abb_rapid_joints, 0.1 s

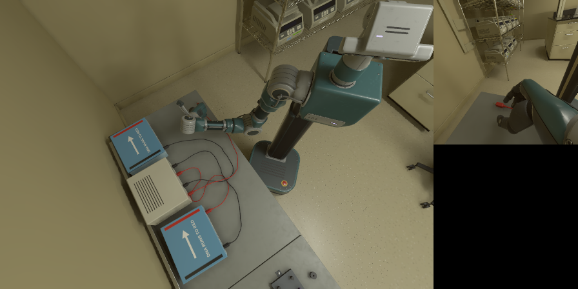R joints 1 10 66 98 -56 -116 145, 30 -579 83, -44 -55 -71, -78 62 -1, 17, tips 14 24 124, 15 69 126, 7 44 74, -10 40 66, -22 39 60. Torso joints 769. Base. Camera 584 -217 1077, -35 -16 -92, -31 95 -5
MoveAbsJ [1.1,9.8,66.1,97.9,-56.0,-115.7,145.4], vmax, fine, tool0;
g_MoveTo 17.4;
Set_thumb [14.5,24.0,124.1];
Set_index [15.0,69.2,125.5];
Set_middle [6.5,43.5,73.9];
Set_ring [-9.9,40.4,65.8];
Set_little [-21.7,39.1,59.8];
Set_torso [768.6];
Set_base [0.0,0.0,0.0];

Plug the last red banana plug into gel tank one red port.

MoveAbsJ [2.6,10.3,68.6,95.8,-58.5,-115.1,146.2], vmax, fine, tool0;
g_MoveTo 17.2;
Set_thumb [14.6,23.9,124.1];
Set_index [14.8,68.8,125.5];
Set_middle [6.4,43.8,73.7];
Set_ring [-10.0,40.8,65.7];
Set_little [-21.4,39.2,59.9];
Set_torso [769.5];
Set_base [0.1,-0.1,0.0];
